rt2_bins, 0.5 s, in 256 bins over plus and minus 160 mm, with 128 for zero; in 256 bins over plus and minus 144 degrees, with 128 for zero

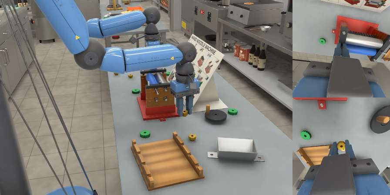R 539 -273 86, 0 0 -100, 100 -2 0, 26. L 545 30 165, 0 -1 -100, -23 -97 1, 6. Base. Camera 64 -1124 600, 32 85 -42, 93 -37 -4

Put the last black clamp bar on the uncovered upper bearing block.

0 128 128 128 128 128 128 254 128 129 124 128 128 128 254 128 128 128
